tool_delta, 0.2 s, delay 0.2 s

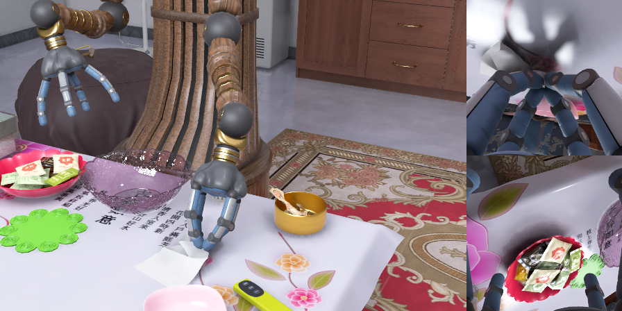R -440 630 1725, 31 91 -25, 5 -28 -96, 195, tips 0 -110 179, 109 0 179, 0 109 179, -109 0 179. L -56 740 1186, -23 80 -56, 76 51 41, 5, tips 0 12 178, 12 -1 178, 0 -13 178, -11 0 178. Camera 778, 0 41 91, 100 -1 0

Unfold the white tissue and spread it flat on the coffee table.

R500500500500500500500 L491507488497502501495t500496498i495501498m500504498r504500498
